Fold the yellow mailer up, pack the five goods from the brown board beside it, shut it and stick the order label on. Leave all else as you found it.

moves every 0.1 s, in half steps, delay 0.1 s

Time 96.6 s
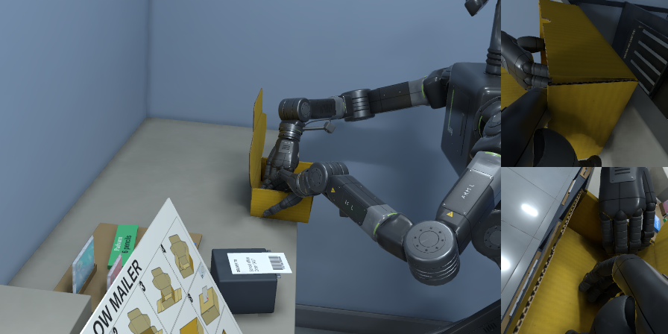C521 R539665634500600503475503403046t515516625i522580625m504575625r488578621l473580609e594623712 L527663600429570509491504400031t515476624i521431625m504430625r488429621l473427609e599636508

Rm500503500 L500526497i500499500
Ri500505501m500504500 L500534497t501501500
Ri500504501 L498534496
Ri500503501
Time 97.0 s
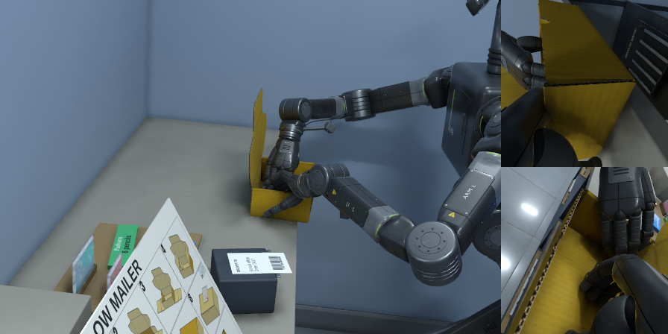C521 R539666634500600503475503403048t515516625i521580625m504578625r488578621l473580609e594623712 L527663600430570510491505401033t515477624i521429626m504429625r488428622l473427609e600637508

L498532493
Ri501502501m500499500
hold
Ri501502501
Ri501502501
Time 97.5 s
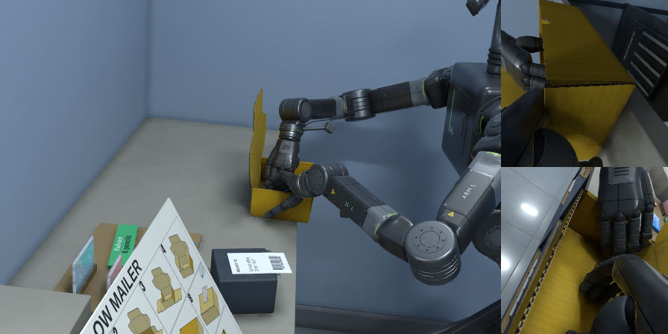C521 R539665634500600503475503403048t515516625i521579625m504578625r488578621l473580609e594623712 L527664600431572510491505401034t515478624i521429626m504429625r488428622l473427609e599636508

R504512508507504498500 L495520496499502507500t500496500i500506500m500505500r500505500l500505500
R505496517507516498500i501501501 L495500503503502503500
R505488519505528497500 L495490506504502501500t500491500i500510500m500510500r500510500l500510500
R503488513503536500500i500496500e511488522 Lt500489500i500506500m500511500r500511500l500511500
R503490503499538502500i499497499 Lt500490500i500506500m500506500r500505500l500505500
